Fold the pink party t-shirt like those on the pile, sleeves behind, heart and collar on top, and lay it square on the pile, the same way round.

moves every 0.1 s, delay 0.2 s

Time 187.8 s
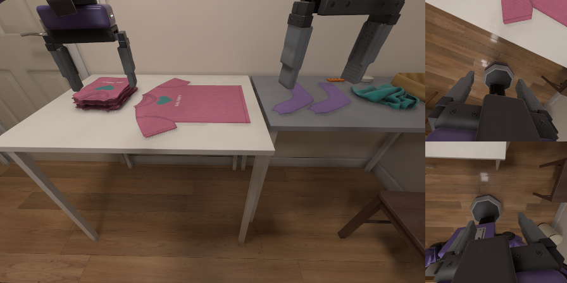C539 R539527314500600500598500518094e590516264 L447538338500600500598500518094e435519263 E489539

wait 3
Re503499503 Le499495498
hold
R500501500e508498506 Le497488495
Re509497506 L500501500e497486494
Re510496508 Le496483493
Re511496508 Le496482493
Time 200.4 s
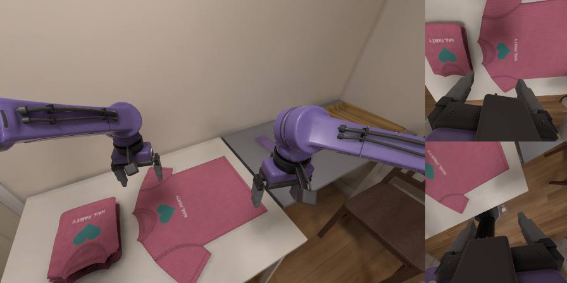C540 R540603314500600500598500517094e617557282 L447614339500600500598500517094e428522266 E489540

E546586
E539572
hold
hold
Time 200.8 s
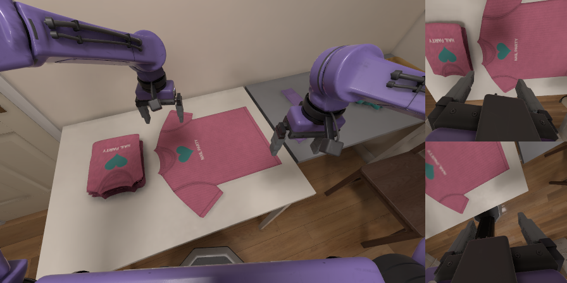C557 R553596310500600500600500502094e624551266 L466608349500600500600500501094e435515281 E499557

hold
hold
hold
hold
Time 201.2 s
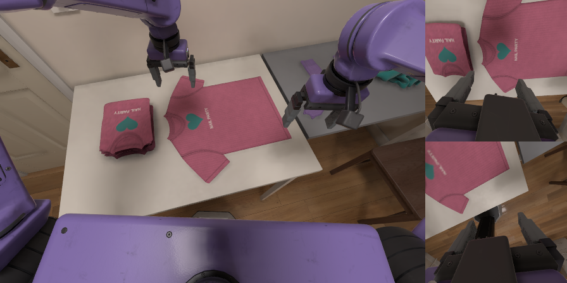C563 R557594308500600500600500496094e626549260 L473606353500600500600500496094e438513286 E502563

hold
R501504503500496500466 L499503498500503500466
R502509507500492500500 L499507496500505500500
R503514510500488500500 L499511495500508500500
R503517512500486500500 L499514494500510500500
R504519514500484500500 L499515493500511500500
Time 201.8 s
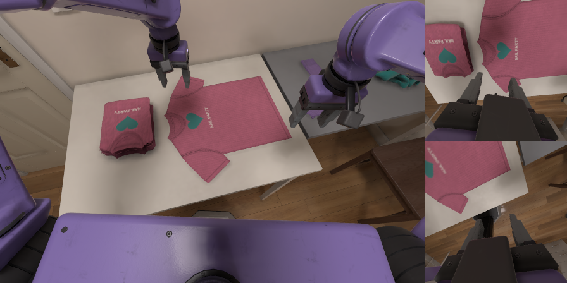C563 R558596310500600500600500501060e626549261 L473607352500600500600500492060e438513286 E502563

R505520515500483500500 L498517492500512500500
R505521516500482500500 L498518492500513500500
R505523517500481500500 L498519492500514500500
R505524519501479500500 L498520491500515500500
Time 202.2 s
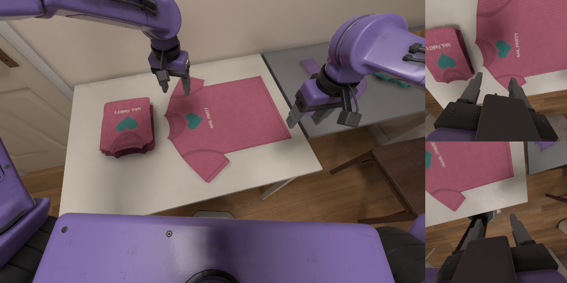C563 R559602314500600500598500518060e626552263 L472612350500600500598500480060e437514287 E502563

R506526519501478500500 L497521490500515500500
R506527520501477500500 L497522490500516500500
R507527520500476500500e498516510 L497522489500516500500
R506528521500476500500 L498522489500517500500
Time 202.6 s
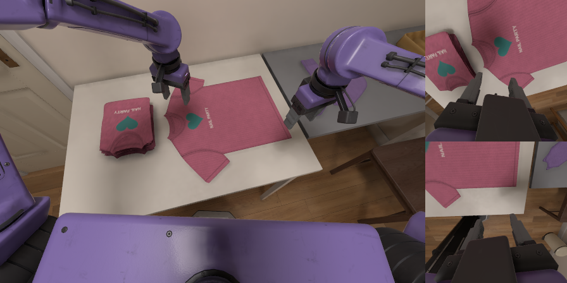C563 R561609319500600500593500538060e625555265 L472618347500600500594500466060e435515289 E502563

R507528522500476500500 L498523489500517500500
R507529522501475500500 L498524489500518500500
R507529522501475500500 L497524489500518500500
R507530522501474500500 L497524489500518500500
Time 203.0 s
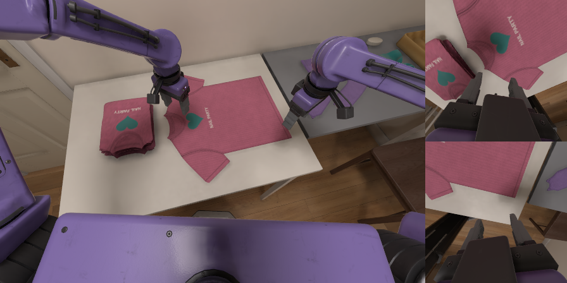C563 R563619327500600499577501564060e624559269 L471626344500600500585500447060e433517290 E502563

R507530522501474500500 L497524488500518500500
R507530522501475500500 L497524488500517500500
R506529522501475500500 L498524488500517500500
R506529522500475500500e494516511 L498523489500517500500
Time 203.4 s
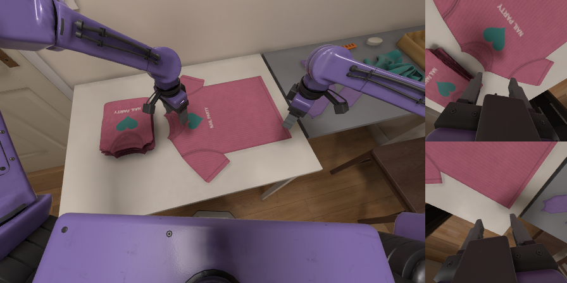C563 R566629334500600500556500583060e623563273 L470634340500600500572500431060e432520293 E502563

R506528521500476500500 L498523489500517500500
R506528521500476500500 L497523489500517500500e495511509
R506527520501477500500 L497522490500516500500
R506526519501478500500 L498521490500515500500
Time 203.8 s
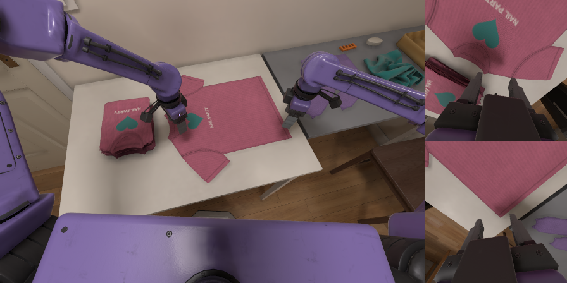C563 R568638341500600499531501595060e620568277 L469642336500600500558500418060e431523296 E502563

R506525519501479500500 L498520490500515500500
R506523518501480500500 L498519491500514500500
R505522517501481500500 L498518492500514500500
R505520515501482500500 L498517492500512500500
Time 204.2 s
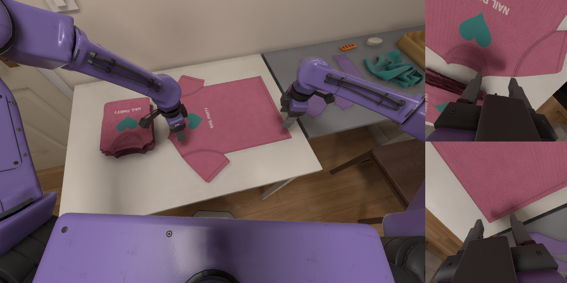C563 R570647347500600499506501600060e618572280 L468648333500600500543500410060e430527298 E502563

R504519514500483500500 L498515492500511500500
R504517513500485500500e492511507 L498514493500510500500
R503515511500487500500e493513505 L499512494500509500500
R502510507e495509504 L499508496500506500500
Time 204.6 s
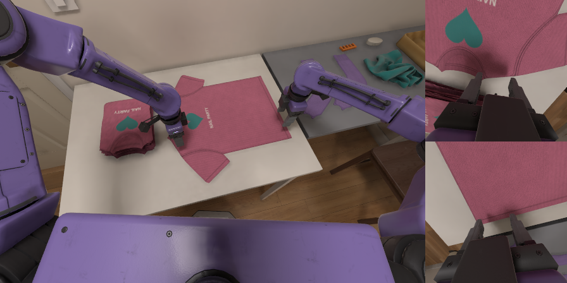C563 R571653352500600500486500599060e615576283 L467654331500600500530500405060e430530300 E502563

R502505504
hold
hold
L500500500
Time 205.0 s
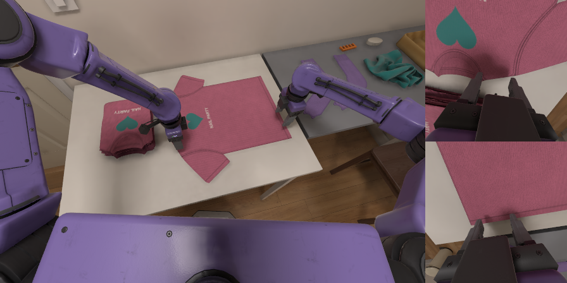C563 R572657355500600499477501597060e613579285 L467657330500600500524500403060e431531302 E502563

hold
R500501500 L500502500
R500504500 L500504500
R500507500 L500507500
R499511500 L500510500
R499514500 L500514500
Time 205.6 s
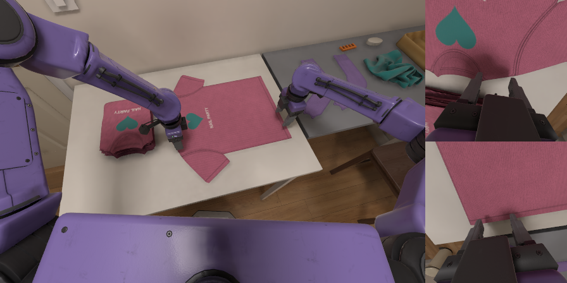C563 R572657355500600500477500597060e613579285 L467657330500600500524500403060e431532302 E502563

R500517500 L500517500
R501518500 L500518500
R500517500 L500517500
R500515499 L500515500
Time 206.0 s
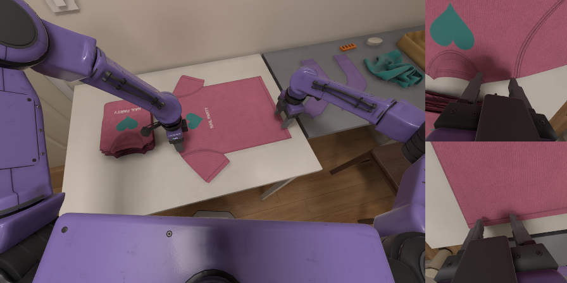C563 R572661355500600499477501597060e612580286 L467661330500600500524500403060e433534304 E502563

R499512500 L500512500
R500508500 L500508500
hold
hold
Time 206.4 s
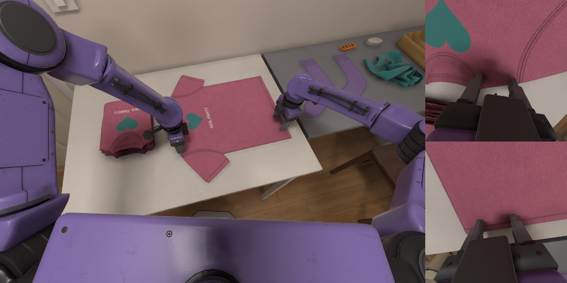C563 R572666355500600499477501597060e611582286 L467666330500600500524500403060e435538306 E502563

L500503500
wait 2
R500503500500499500493 L500502500500500500493
R500502500
R500502500500500500493
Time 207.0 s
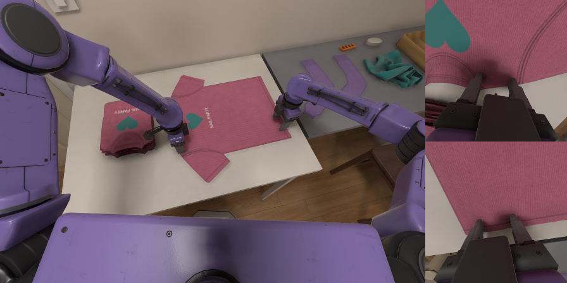C563 R572667355500600500477500597060e611582287 L467667330500600500524500403060e435538306 E502563

L500502500500501500493
R500502500500500500493
L499502500500500500493
R501502500500500500493
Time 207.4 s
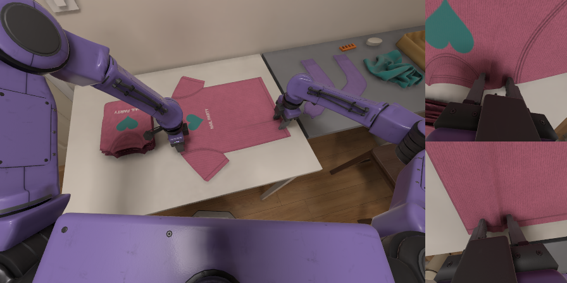C563 R572667355500600500477500597046e611582287 L467667330500600500524500403046e436538306 E502563

L500502500499500500493
R501502500499500500493
L500502500499500500493
R500502500499500500493 L500502500500500500500
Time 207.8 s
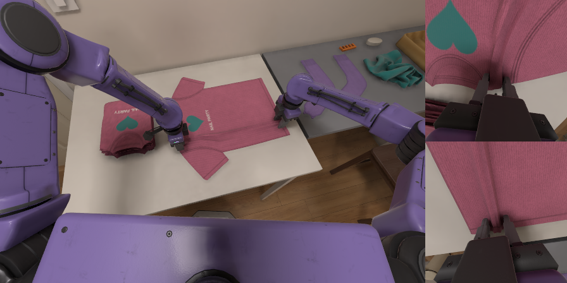C563 R572667355500600501477500597032e611582287 L467667330500600501523500403033e435538306 E502563

L500502500500500500493
R500502500500500500493
L500502500500500500493
R501502500500500500495
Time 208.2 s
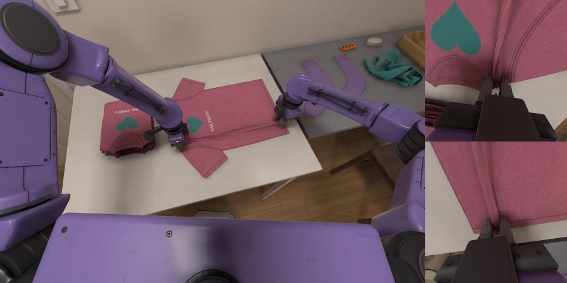C563 R572667355500600500477500597019e611582287 L467667330500600500523500403020e435538306 E502563

L500502500500500500495
R501503500500500500497
L499502500499500500497
hold
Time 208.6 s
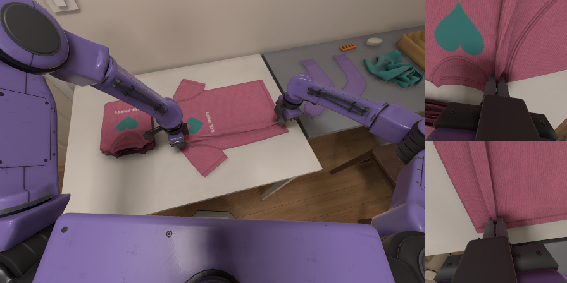C563 R572667355500600500477500597007e611582287 L467667330500600501523501403007e436538306 E502563

hold
hold
R500500500 L500500500500500500497
R500497500 L500497500
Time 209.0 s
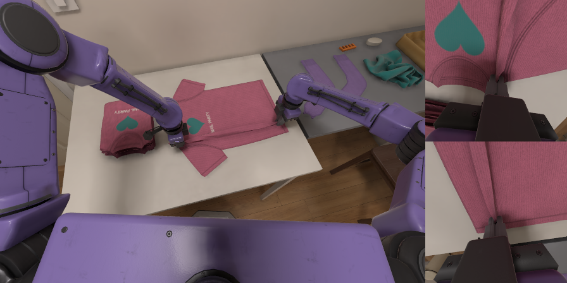C563 R572667355500600500476500597005e611582287 L467667330500600500523500403005e435538306 E502563

R501492500e503500497 L500492500
R501487500 L500487500
R500482500 L500481499e490489493
R500478500 L499478499e488487492
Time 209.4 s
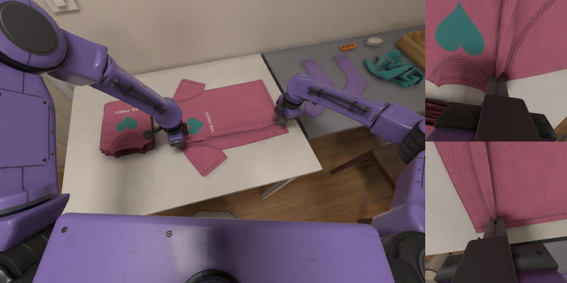C563 R572666355500600500477500597005e611582286 L467666330500600500523500403005e435537305 E502563

R500474500 L499474499e487485490
R500471500 L499472500e487484489
R500468500 L500469500e487482486
R500466500 L500466500e486482485
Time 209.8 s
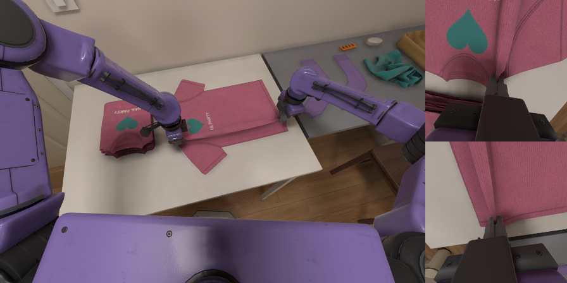C563 R572659355500600500477500597005e612580285 L467659330500600500523500403005e431533303 E502563

R500463500 L500463499e485481483
R500461500 L500461499e484481482
R501459499 L500459499
R501458498 L500458498
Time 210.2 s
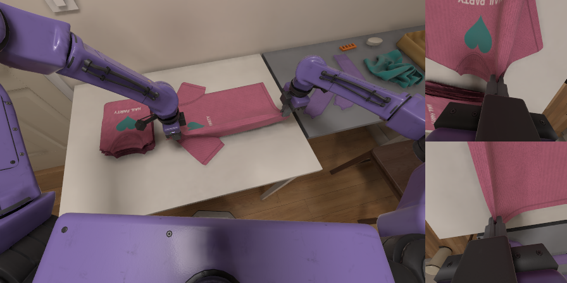C563 R572649355500600500477500597005e614576284 L467649330500600501523500403005e427527298 E502563

R501456496 L500456496
R501455495 L501455494
R502454493e506484492 L501455492
R502454491 L502454491
